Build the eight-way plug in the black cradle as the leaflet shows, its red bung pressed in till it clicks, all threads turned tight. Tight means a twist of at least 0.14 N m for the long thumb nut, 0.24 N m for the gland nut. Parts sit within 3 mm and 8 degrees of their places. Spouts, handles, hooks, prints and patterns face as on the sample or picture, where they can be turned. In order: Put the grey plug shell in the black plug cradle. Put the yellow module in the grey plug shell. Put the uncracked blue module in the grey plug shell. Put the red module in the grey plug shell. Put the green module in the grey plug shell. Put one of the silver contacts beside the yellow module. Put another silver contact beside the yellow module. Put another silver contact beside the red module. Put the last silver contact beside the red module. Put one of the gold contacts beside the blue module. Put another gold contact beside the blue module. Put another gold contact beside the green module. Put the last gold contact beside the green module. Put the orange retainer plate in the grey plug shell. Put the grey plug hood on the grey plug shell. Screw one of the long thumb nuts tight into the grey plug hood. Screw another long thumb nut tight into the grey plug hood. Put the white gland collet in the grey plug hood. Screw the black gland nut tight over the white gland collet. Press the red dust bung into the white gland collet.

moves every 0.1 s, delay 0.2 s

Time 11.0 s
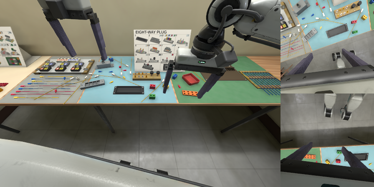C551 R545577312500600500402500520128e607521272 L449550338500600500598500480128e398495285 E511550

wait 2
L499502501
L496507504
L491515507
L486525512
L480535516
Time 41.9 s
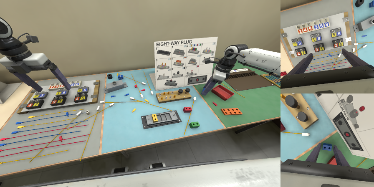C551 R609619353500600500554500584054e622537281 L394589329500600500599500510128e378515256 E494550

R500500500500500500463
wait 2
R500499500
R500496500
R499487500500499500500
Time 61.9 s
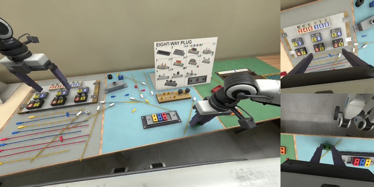C551 R571615296500600500400500492037e635536257 L394589329500600500599500510128e378515256 E494550

R492485503500519500500
R489488504500519500500
R486490505500519500500
R484493506500519500500e490490519
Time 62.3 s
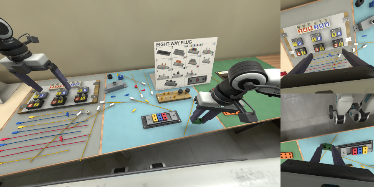C551 R569607296500600500401500517037e634534260 L394589329500600500599500510128e378515256 E494550

R482495506500519500500e488490521
R480496507500519500500
R479497507500519501500
R479498507500519501500
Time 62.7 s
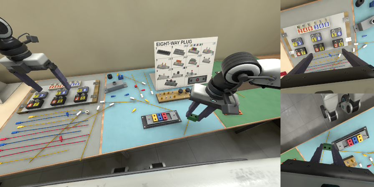C551 R562603299500600500411500545037e630530268 L394589329500600500599500510128e378515256 E494550

R479498507500519500500
R478498508500519500500
R479498507501519500500
R481500507501519501500
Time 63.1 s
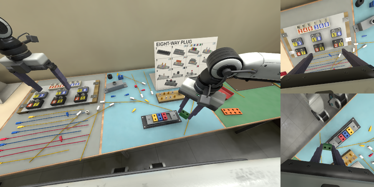C550 R553602302500600500427501568037e623528278 L394589329500600500599500510128e378515256 E494550

R482502506500519501500
R485505505500519500500
R488508504500519500500
R492512503500519501500e491502507
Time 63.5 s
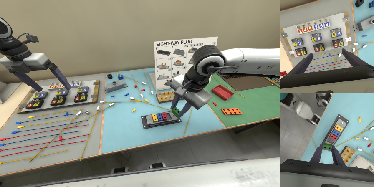C550 R544602305500600500450500586037e616527286 L394589329500600500599500510128e378515256 E494550

R495516502500517501500e493501505
R497517501501512500500e496505504
R499516501501507500500
R500512500500503500500
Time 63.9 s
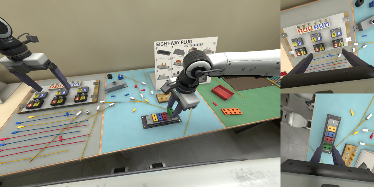C551 R540607306500600500476500597037e612528289 L394589329500600500599500510128e378514256 E494550

R500507500
R500503500
hold
R500501500
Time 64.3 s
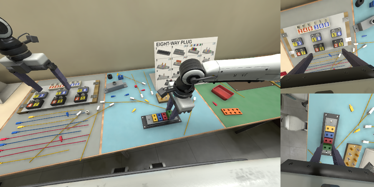C551 R540612306500600500482500598037e612531290 L394589329500600500599500510128e378515256 E494550

hold
hold
hold
hold
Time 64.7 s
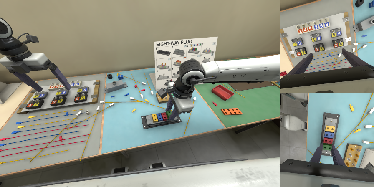C551 R540613306500600500482500598037e612531290 L394589329500600500599500510128e378515256 E494550

hold
R500502500
R500505500500501500500
R501509500
R500509500
R500507500
hold
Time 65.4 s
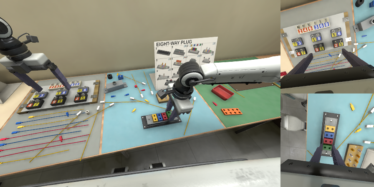C551 R540615306500600500483500599037e612532290 L394589329500600500599500510128e378515256 E494550

R500501500
hold
hold
R500501500500500500513
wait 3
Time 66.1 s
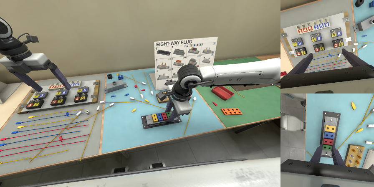C550 R540617306500600500483500599037e611533291 L394589329500600500599500510128e378515256 E494550

hold
hold
R500499500
R500497500
R500491500500501500500
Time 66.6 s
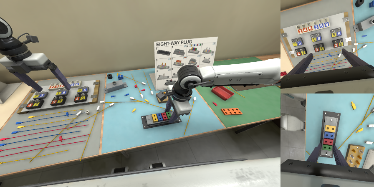C551 R540617306500600500483500599050e611533291 L394589329500600500599500510128e378515256 E494550

R500483500500503500500
R500479501500508500500
R499480504500514500500
R499484507500518500500
